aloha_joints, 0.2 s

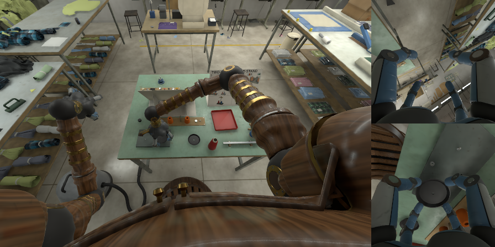R joints 13 77 -115 104 71 -69 123, 508 82 63, 0 0 -100, 89 -45 -1, 87, tips 0 -53 178, 53 -1 178, 0 53 178, -53 -1 178. L joints 71 22 -59 131 7 -93 -66, 678 453 316, 72 26 -65, -40 92 -7, 112, tips 0 66 179, 66 0 179, 0 -66 179, -66 0 179. Torso joints 420. Base. Head -11 58. Camera 104 -12 870, 51 -10 -85, -20 -98 0
[1.240, 0.385, -1.034, 2.294, 0.127, -1.623, -1.155, 0.57, 0.000, 0.066, 0.179, 0.066, 0.000, 0.179, 0.000, -0.066, 0.179, -0.066, 0.000, 0.179, 0.235, 1.350, -2.004, 1.811, 1.233, -1.212, 2.152, 0.45, 0.000, -0.053, 0.178, 0.053, -0.001, 0.178, 0.000, 0.053, 0.178, -0.053, -0.001, 0.178, 0.420, 0.000, 0.000, 0.000, -0.200, 1.020]

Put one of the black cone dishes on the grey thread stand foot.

[1.242, 0.382, -1.036, 2.293, 0.125, -1.619, -1.157, 0.57, 0.000, 0.066, 0.178, 0.066, 0.000, 0.179, 0.000, -0.065, 0.179, -0.065, 0.000, 0.179, 0.230, 1.341, -2.018, 1.799, 1.220, -1.196, 2.154, 0.37, 0.000, -0.044, 0.176, 0.040, -0.001, 0.175, 0.001, 0.040, 0.174, -0.041, -0.002, 0.175, 0.422, 0.000, 0.000, 0.000, -0.201, 1.020]
